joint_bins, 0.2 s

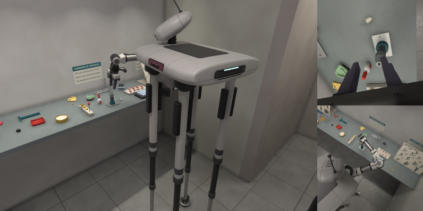R joints 36 108 -79 117 99 -83 -16, 660 204 1002, 22 11 -97, -96 -15 -23, 43. Torso joints 602. Base. Camera -812 691 1595, 76 -47 -45, -52 -85 1

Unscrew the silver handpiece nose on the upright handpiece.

115 131 126 113 144 115 181 99 128 128 128 128
